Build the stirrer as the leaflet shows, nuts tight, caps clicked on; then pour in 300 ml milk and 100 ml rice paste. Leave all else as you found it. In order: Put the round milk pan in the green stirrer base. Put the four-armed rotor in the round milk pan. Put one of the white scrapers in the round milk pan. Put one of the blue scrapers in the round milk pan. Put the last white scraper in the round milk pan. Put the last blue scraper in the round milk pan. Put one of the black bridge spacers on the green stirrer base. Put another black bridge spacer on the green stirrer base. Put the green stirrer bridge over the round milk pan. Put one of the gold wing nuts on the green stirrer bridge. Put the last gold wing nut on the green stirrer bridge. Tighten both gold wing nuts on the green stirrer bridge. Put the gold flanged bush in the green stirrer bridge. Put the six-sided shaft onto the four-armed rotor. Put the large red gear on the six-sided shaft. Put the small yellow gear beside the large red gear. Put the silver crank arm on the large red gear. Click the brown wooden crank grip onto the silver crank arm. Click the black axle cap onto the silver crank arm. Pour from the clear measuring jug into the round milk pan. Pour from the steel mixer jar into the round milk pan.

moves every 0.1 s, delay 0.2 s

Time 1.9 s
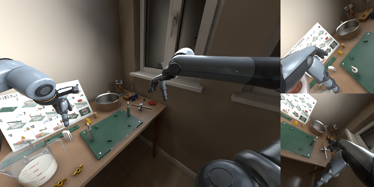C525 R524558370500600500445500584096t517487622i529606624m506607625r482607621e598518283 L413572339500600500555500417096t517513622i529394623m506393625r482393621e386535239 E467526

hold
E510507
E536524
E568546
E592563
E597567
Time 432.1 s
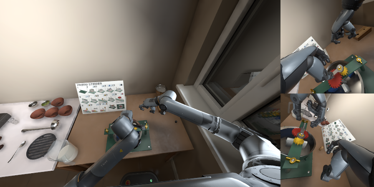C545 R512651351492600503408492539024t517518608i526574609m506544575r487540566e602595280 L482640323499600505508505400032t516478624i526429624m506429624r487460566e426625235 E496546

L493497515500507500500
L486504527500512500500
L481513537500516500500
L478521542500518499500
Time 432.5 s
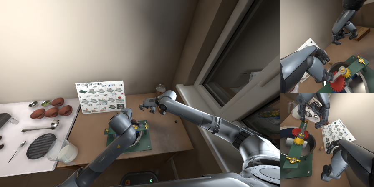C545 R512650352492600503408491539024t517518608i526574609m506544575r487540566e602595280 L480640328499600505501505400041t516482624i526424624m506424624r487460566e424624238 E496546

L478528542501518499500
L478532542501517499500
L479533541501516500500
L479535539501511500500
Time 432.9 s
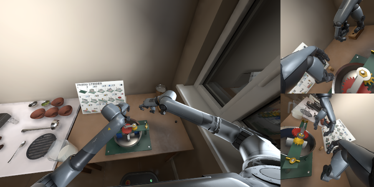C545 R512650351492600503408492539024t517518608i526574609m506544575r487540566e602595280 L471650345501600504475505403043t516483624i526423624m506423624r487460566e416620245 E496546

L480537538501506499500
L482540535
L485540529
L489534520
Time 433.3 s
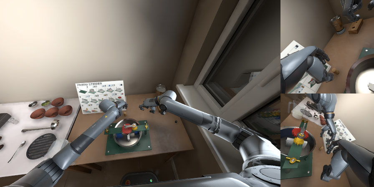C545 R512651351492600503408492539024t517518608i526574609m506544575r487540566e602595280 L463666362502600504461505408043t516483624i526423624m506423624r487460566e412615257 E496546

L494523511
L498512504
hold
hold
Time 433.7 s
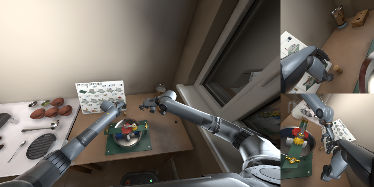C545 R512651351492600503408492539024t517518608i526574609m506544575r487540566e602595280 L459678369502600504460505408043t516483624i526423624m506423624r487460566e416614264 E496546

hold
L500501500
hold
hold
hold
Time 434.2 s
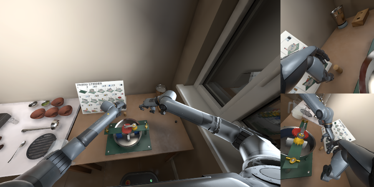C545 R512651351492600503408492539024t517518608i526574609m506544575r487540566e602595280 L459679369502600505461505408043t516483624i526423624m506423624r487460566e416614264 E496546

L503503499
L506508499
L508515499
L509520499
L507522499
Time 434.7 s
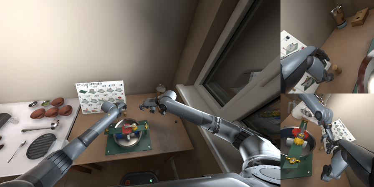C545 R512650351492600503408492539024t517518608i526574609m506544575r487540566e602595280 L461681369502600505460505408043t516483624i526423624m506423624r487460566e418615264 E496546

L504520499
L501515499
L500509500
L500504500
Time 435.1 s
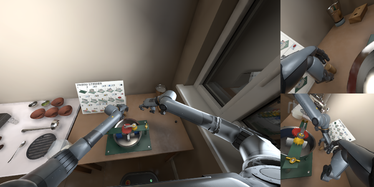C545 R512651351492600503408492539024t517518608i526574609m506544575r487540566e602595280 L463689369502600504460505408043t516483624i526423624m506423624r487460566e422616265 E496546

hold
hold
Lt501496500i500502500m500502500
Lt501493500i500504500m500504500
Li500504500m500504500
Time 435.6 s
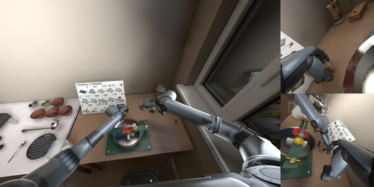C545 R512651351492600503408492539024t517518608i526574609m506544575r487540566e602595280 L463692369502600505460505408043t516483624i526423624m506423624r487460566e423616265 E496546

Lt500495500i500504500m500504500
Lt500496500i500504500m500504500
Lt500496500i500504500m500504500
Lt500496500i500504500m500504500
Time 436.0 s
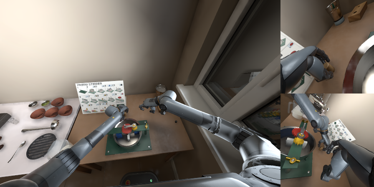C545 R512651351492600503408492539024t517518608i526574609m506544575r487540566e602595280 L463692369502600505460505408032t517476624i526427624m506427624r487460566e423616265 E496546

Lt500496500i500504500m500504500
Lt500496500i500504500m500504500
Lt500496500i500504500m500504500
Lt500496500i500504500m500504500
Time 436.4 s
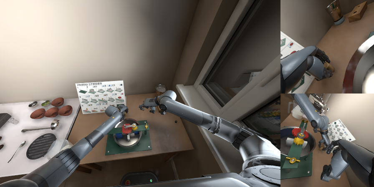C545 R512651351492600503408492539024t517518608i526574609m506544575r487540566e602595280 L463692369502600505460505408022t517471624i525433624m506433624r487460566e423616265 E496546

Lt500501500i500504500m500499500
Lt500495498i500501499m500502499
Lt501487496i500504499m500505498r500499498
Lt501483495i500505498m500507498r500500497
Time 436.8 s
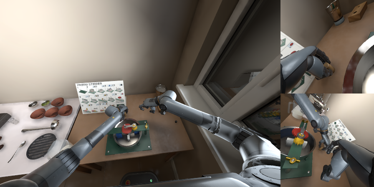C545 R512650351492600503408491539024t517518608i526574609m506544575r487540566e602595280 L463692369502600505460505408019t517470624i525436625m506435624r487460566e423616265 E496546

Lt501486496
Li499507498m500507497r500500497
Lr500500497
Lt502487496
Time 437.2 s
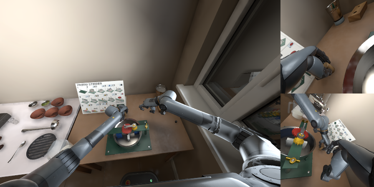C545 R512651351492600503408492539024t517518608i526574609m506544575r487540566e602595280 L463692369502600505460505408016t517467623i525435624m506435625r487460563e423616265 E496546

R500498500 L500499500r500500497
R502489502499499498500 L500492499
R505479504498497496500 L500483497e489499495
R506474504498497495500 L502469491m500507498r500499498e483499489
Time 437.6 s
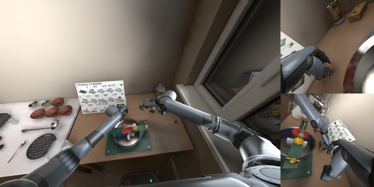C545 R513649352493600503408493539024t517518608i526574609m506544575r487540566e602594281 L463690369502600505460505408016t517468623i525436624m506435624r487460559e423616265 E496546

R505476503498497495500 L503456484
R503484502499498496500 L504451477t502486495
L506452472t502484495i499508498m500509497r500499499
L507453469t502482494i499509497m500510496
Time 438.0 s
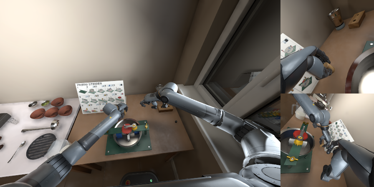C545 R515639353500600500406500535024t517518608i526574609m506544575r487540566e603588285 L464674362502600505461506408016t517467623i525436624m506435624r487459558e415616258 E496546

L507455467t502481494r500499499
L507457465
R500500500 L508458463499501501500
L508459461
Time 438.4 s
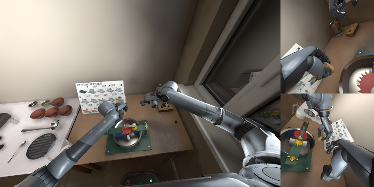C545 R515639353500600500406500535024t517518608i526574609m506544575r487540566e603588285 L467654349502600506461506408015t517467623i525436624m506435624r486458557e409616248 E496546

L508461460
L509466459
L509472459
L507486467
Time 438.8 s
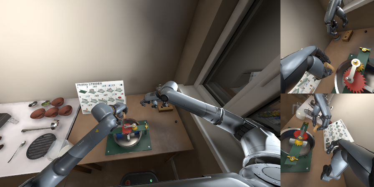C545 R515639353500600500406500535024t517518608i526574609m506544575r487540566e603588286 L471637332502600506461506408015t517467623i525436624m506435624r486457556e405616240 E496546

L505499477
L502503489
L501502497
hold
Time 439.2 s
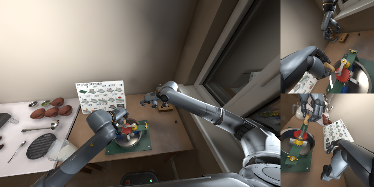C545 R515639354500600500406500535024t517518608i526574609m506544575r487540566e603588286 L473634321502600505461505408015t517467623i525436624m506435624r486457556e405616235 E496546

hold
hold
L499501499500500498500
L498504499501500497500
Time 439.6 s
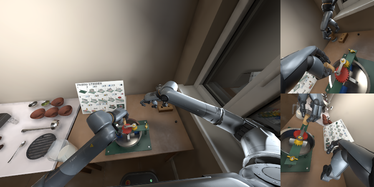C545 R515639353500600500406500535024t517518608i526574609m506544575r487540566e603588285 L473634321502600505461505408015t517467623i525436624m506435624r486457556e405616234 E496546

L497508499501500495500
L496510499501500494500
L496509499501500494500
L497506500501500496500
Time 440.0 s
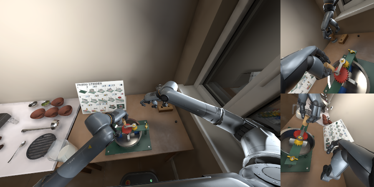C545 R515639353500600500406500535024t517518608i526574609m506544575r487540566e603588285 L472637321509599506461509408015t517467623i525436624m506435624r486457556e404615229 E496546

L499503500501500498500
hold
hold
hold
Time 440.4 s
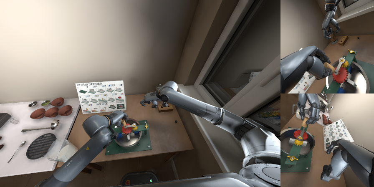C545 R515639353500600500406500535024t517518608i526574609m506544575r487540566e603588286 L472639321512599507461512409015t517467623i525436624m506435624r486457556e403614226 E496546

hold
L499501499
L499502499500500499500
L500504500501500499500
L500505500501500499500
L500507500
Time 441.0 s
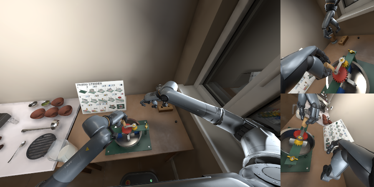C545 R515639353500600500406500535024t517518608i526574609m506544575r487540566e603588285 L471639321513599507461512409015t517467623i525436624m506435624r486457556e403614225 E496546

L500507500
L501505500
L500503500
hold
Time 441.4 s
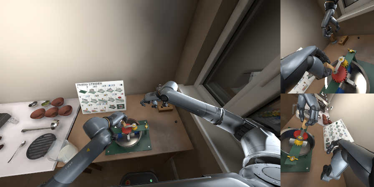C545 R515639353500600500406500535024t517518608i526574609m506544575r487540566e603588285 L472642321514599508461513409014t517467623i525436624m506435624r486457556e404614224 E496546

L500500500
hold
hold
L500500500
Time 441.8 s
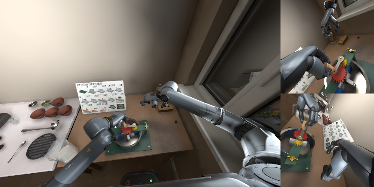C545 R515639353500600500406500535024t517518608i526574609m506544575r487540566e603588285 L472643321514599508461513409014t517467623i525436624m506435624r486457556e404614224 E496546

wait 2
L501503500500500501500
L502506500499500502500
L501509501498500500500t502482494m500511495
L500510501498500498500
L498508501499500496500
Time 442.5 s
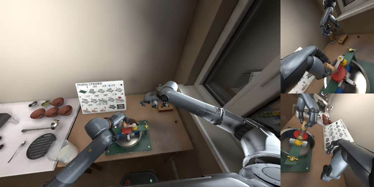C545 R515639353500600500406500535024t517518608i526574609m506544575r487540566e603588286 L472645321512599507461511409014t517467623i525436624m506435624r486457556e404615224 E496546

L497505501500500496500
L498503500500500497500
hold
hold
